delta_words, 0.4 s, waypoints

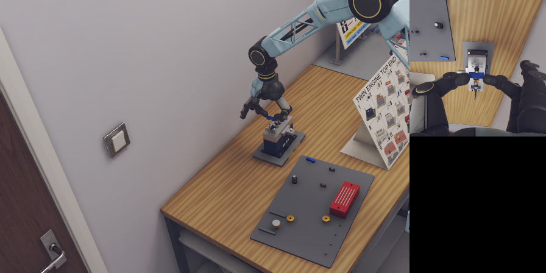R 65 1242 1524, 1 100 -1, -82 1 57, 26, tips 0 -29 158, 30 99 175, 0 20 161, -30 94 177. Camera 1424, -9 65 76, 99 14 0

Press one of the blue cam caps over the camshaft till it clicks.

R down 14 tipaway 0 close 14t500506498i500499501m500491496r500500500
